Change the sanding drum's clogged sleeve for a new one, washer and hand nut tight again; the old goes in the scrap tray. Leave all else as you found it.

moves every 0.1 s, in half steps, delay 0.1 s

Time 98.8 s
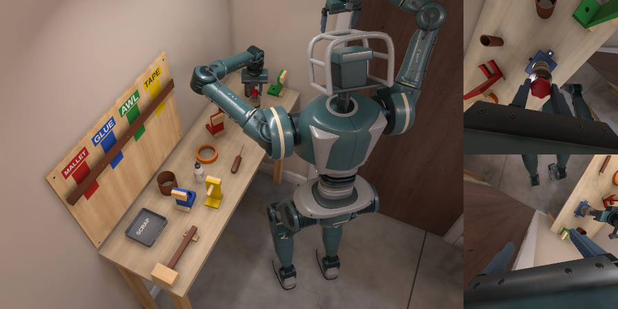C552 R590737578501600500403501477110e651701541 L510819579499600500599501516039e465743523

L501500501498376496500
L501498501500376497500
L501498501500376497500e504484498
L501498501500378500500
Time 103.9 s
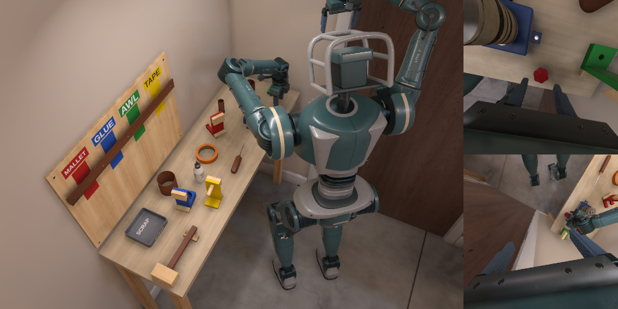C552 R590736578501600500403501477110e651701541 L538837588500600500546499589049e487751543

L494392497
L481396494499494501500
L450422484499464501500
L420452472500432500500
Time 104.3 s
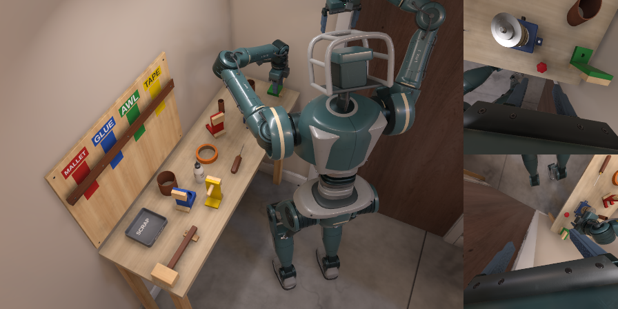C552 R590736578501600500403501477110e651701541 L533816587500600500536500593050e482740536

L401480466499420499500
L402494467499424499500
L420502472497440500500
L441500481499456501500
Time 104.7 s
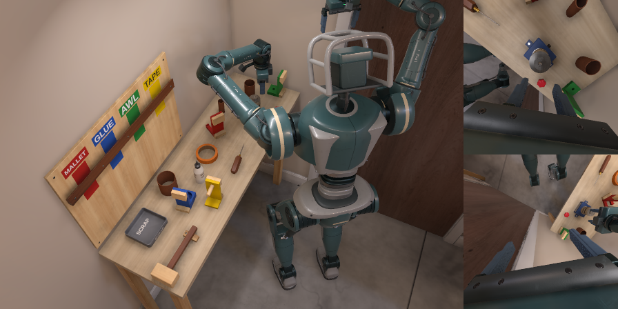C552 R590736578501600500403501477110e651701541 L514814580500600500484500599049e468737524

L468500490499476501500
hold
L499502499500498500500
hold
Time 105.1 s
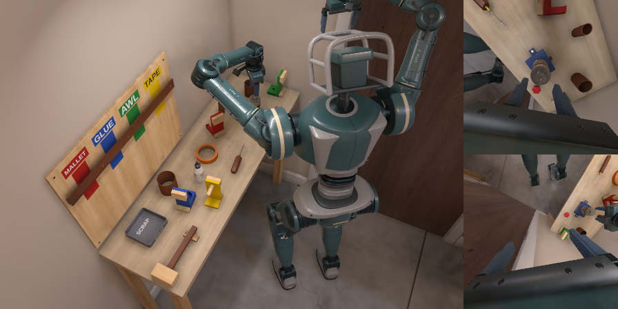C552 R590736578501600500403501477110e651701541 L510814579500600500473500596049e466737522

L500500500
hold
hold
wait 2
L501516501
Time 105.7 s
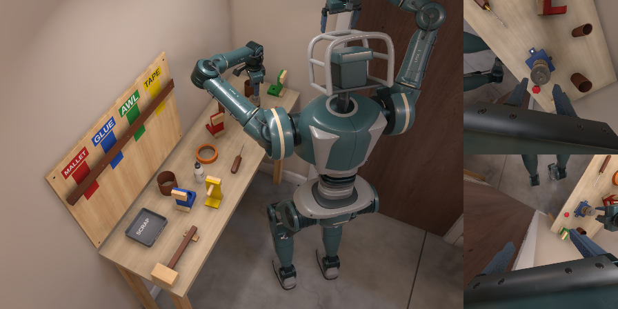C552 R590736578501600500403501477110e651701541 L510814579500600500473500596049e466737521

L503532503
L501544501
L500544500e505512513
L501536499
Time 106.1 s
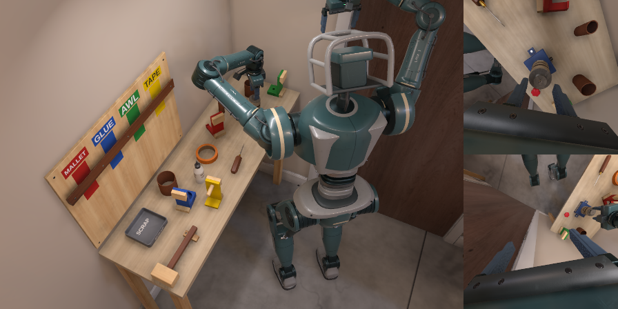C552 R590736578501600500403501477110e651701541 L510822579500600500473500596049e467740524

L500524500
L500512500
L500504500
hold
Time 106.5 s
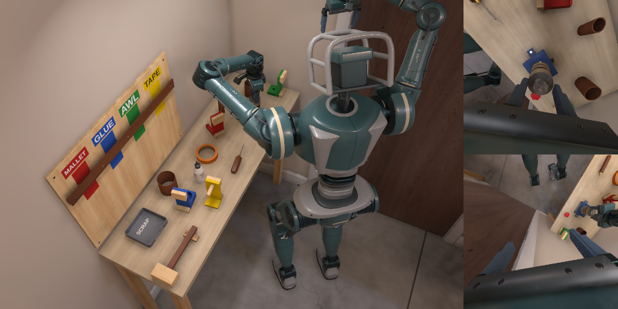C552 R590736578501600500403501477110e651701541 L510825579500600500473500596049e467741525

hold
L500500500500500500462
hold
hold
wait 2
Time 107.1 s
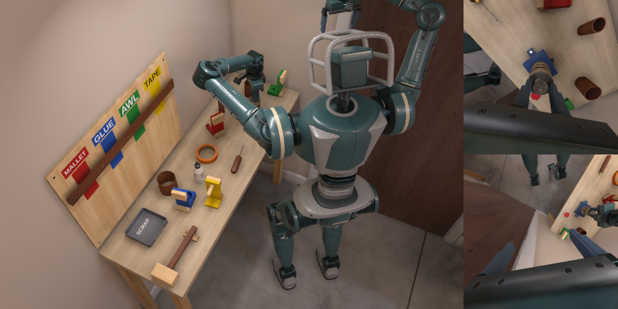C552 R590736578501600500403501477110e651701541 L510825579500600500473500596027e467741525

hold
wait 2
L500496500
L500492500
L500482500
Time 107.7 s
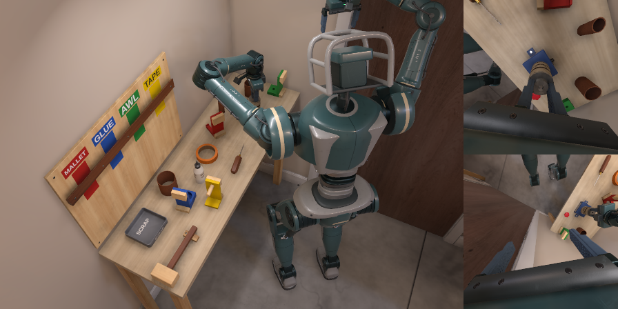C552 R590736578501600500403501477110e651701541 L510824579500600500473500596027e467741524

L500472497500502500500
L500454489500506500500
L499440472500512500500
L499450436499524501500
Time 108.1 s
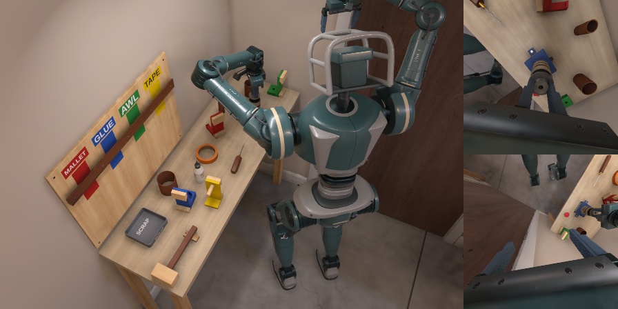C552 R590737579501600500403501477110e651701541 L510816576500600500477500597027e465737521

L496470410500534500500
L496490395500538500500
L494504394499540501500e460504434
L494528403499538501500e466514445
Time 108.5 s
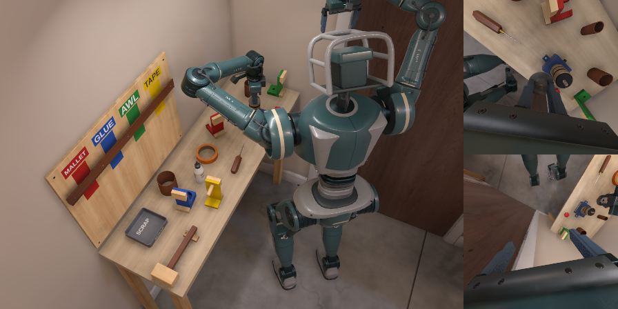C552 R590736578501600500403501477110e651701541 L509812556500600501504499600027e456736507

L496552418500534500500e469538460
L498580446499522499500e477554487
L499598475e486566512
L500606494499500501500e494568527
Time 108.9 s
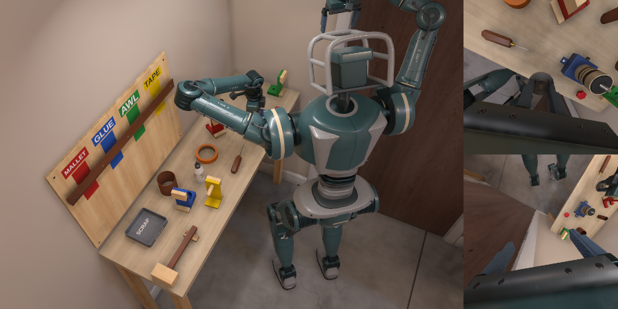C552 R590736578501600500403501477110e651701541 L509827544500600500521500598027e451746503

L500606500e498572528
L500604500e501568525
L500596500e502568518
L500580500e502558513
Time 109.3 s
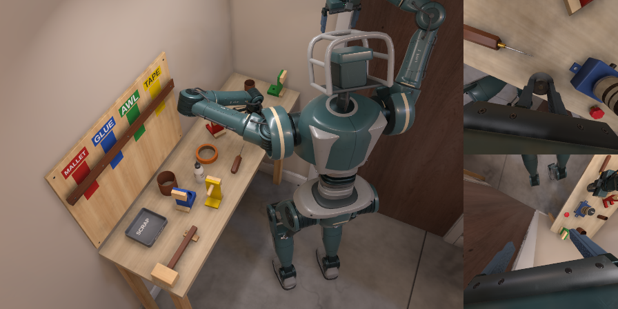C552 R590736578501600500403501477110e651701541 L509849544500600500520500598027e452761509

L500558500e505544507
L499536501e503522506
L499522501
hold
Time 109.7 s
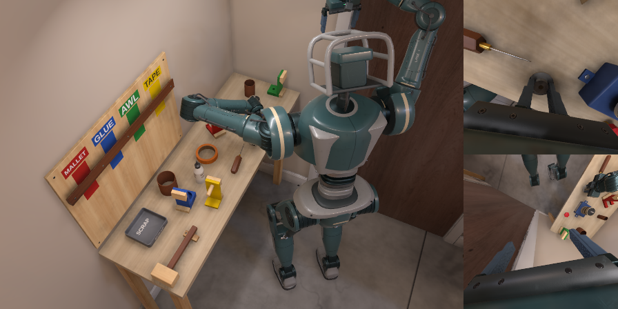C552 R590736578501600500403501477110e651701541 L509859544500600500520500598027e452767510

L501502501
hold
hold
L500500500500500500511
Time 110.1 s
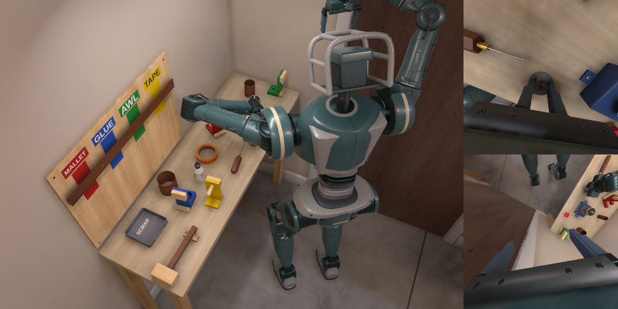C552 R590736578501600500403501477110e651701541 L509859544500600500520500598027e452768510

hold
hold
hold
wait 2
L500478500500500500537
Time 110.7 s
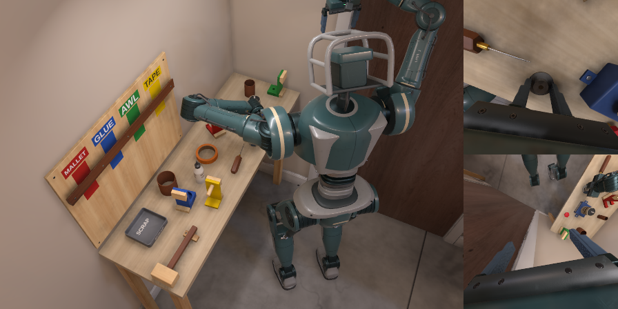C552 R590736578501600500403501477110e651701541 L509859544500600500520500598038e452768510

L500454500
L500426500
L500408497
L500394497e490454472
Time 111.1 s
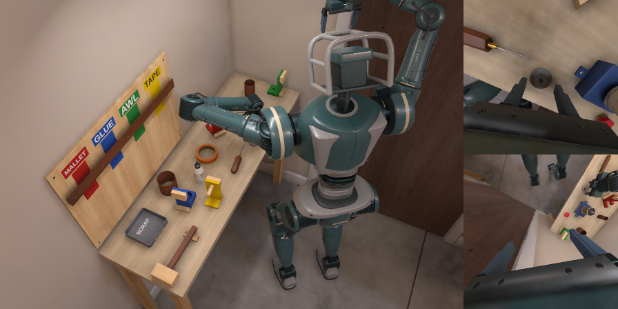C552 R590736578501600500403501477110e651701541 L509847544500600500520500598064e450762506

L500392500e492450473
L502392504e495454479
L500398511499498499500e501460487
L502416540499484499500e512460511
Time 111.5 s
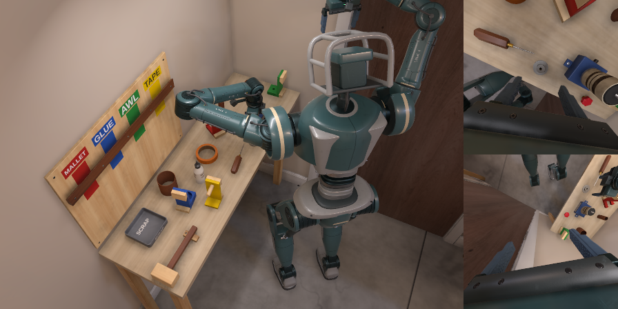C552 R590736578501600500403501477110e651700541 L509825544500600500520500598075e449752501

L503440573500470500500
L506466597500462500500
L505488607500460500500
L505508607500458500500
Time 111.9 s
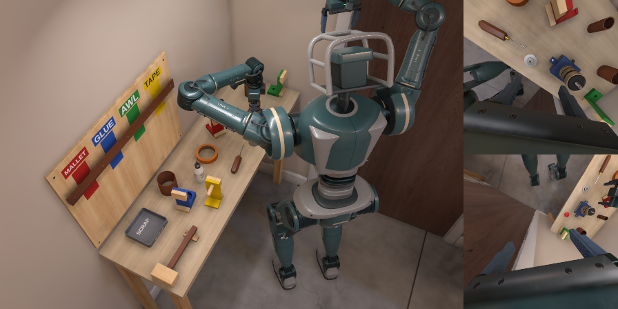C552 R590736579501600500403501477110e651701541 L510814560500600500498500600075e456747512

L503526600500460500500
L503556571501472499500
L502580540501486499500
L499580516e511528521
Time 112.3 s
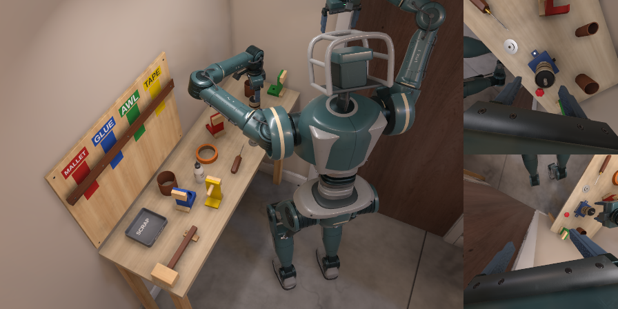C552 R590737579501600500403501477110e651701541 L511821578500600500474501597075e462752523

L499562504
L500534500501500501500
hold
hold
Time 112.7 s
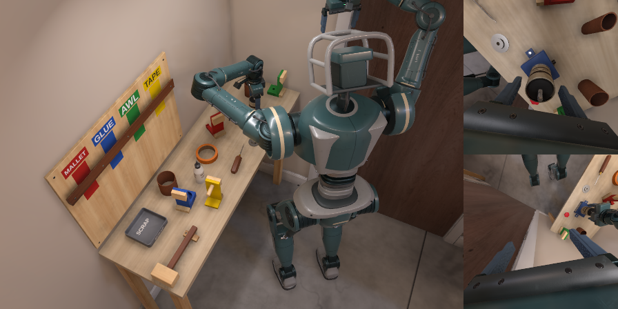C552 R590736578501600500403501477110e651701541 L510832579500600500474500596075e463754525

hold
L500500500500500500474
hold
hold
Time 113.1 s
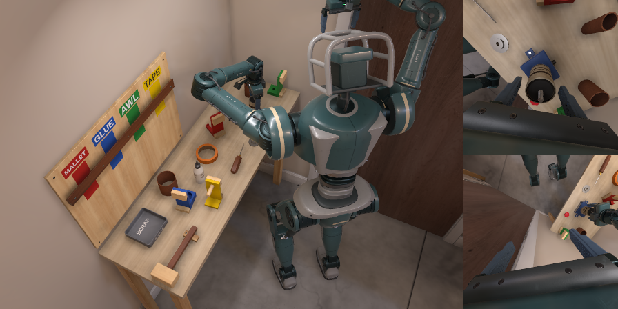C552 R590736578501600500403501477110e651701541 L510832579500600500474500596065e463754525

hold
hold
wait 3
L500492500
L500482500
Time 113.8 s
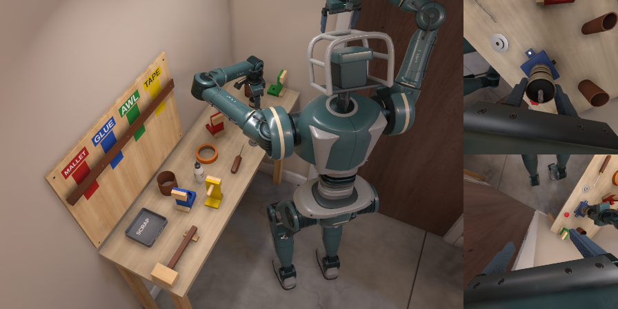C552 R590736578501600500403501477110e651701541 L510832579500600500474500596052e463754525

L499460501
L500438500
L500412500
L497398497
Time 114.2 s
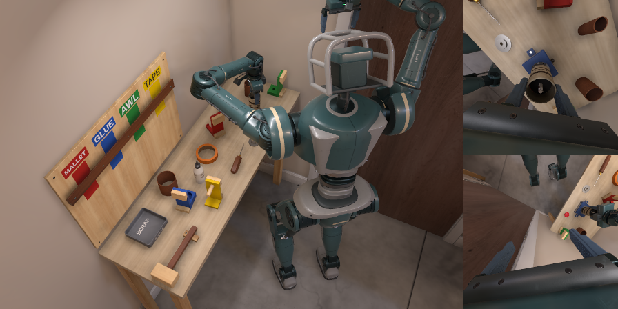C552 R590736578501600500403501477110e651701541 L510822579500600500473500596052e462749523

L490396488500496500500
L480406474500488500500
L459436447500478500500
L442468425499472499500
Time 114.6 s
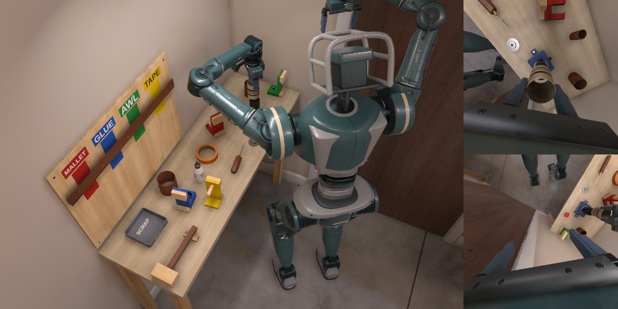C552 R590736578501600500403501477110e651701541 L508801575500600501468499595051e458742514

L431492412497470500500e446506402
L430500411499472501500
L431502410499478501500
L430502411499482499500
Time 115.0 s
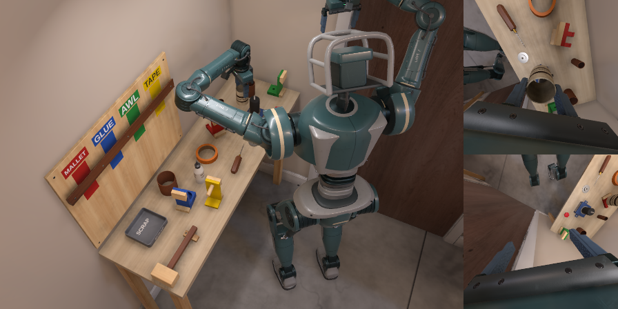C552 R590736578501600500403501477110e651701541 L493799557500600501449499586051e448746493

L428502410499482499500
L428502410499478501500
L430502411499476501500
L430500411499472501500
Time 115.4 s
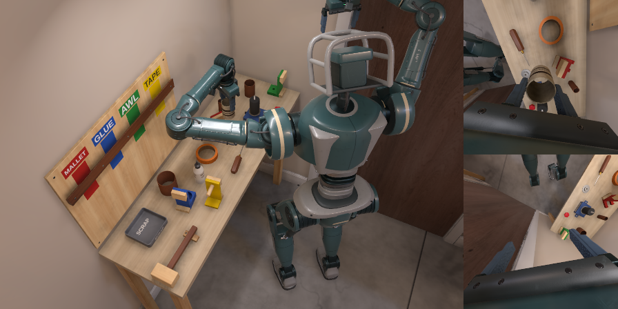C552 R590736578501600500403501477110e651701541 L479799538500600501437500578051e444758469

L428500410499468501500
L428502410499466501500
L430502411499462499500
L430502411499456499500
